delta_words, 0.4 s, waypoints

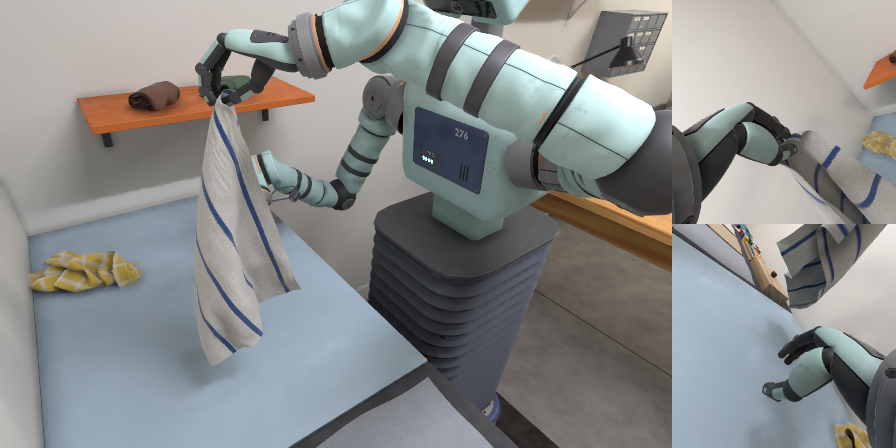R -165 541 714, -5 97 -25, -18 -26 -95, 40, tips 13 13 104, 18 66 105, 3 66 105. L -133 137 491, -56 82 10, 82 57 -3, 0, tips 13 -35 103, 18 -47 105, 4 -47 104. Base. Camera 1414, 2 53 85, 100 -3 0

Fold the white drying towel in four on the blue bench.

R right 0 close 1t500500500i500500500m500500500 L right 3 down 3 near 3 tipaway 12 ccw 2 tipright 2t501493497i500506498m500502499 B500500500
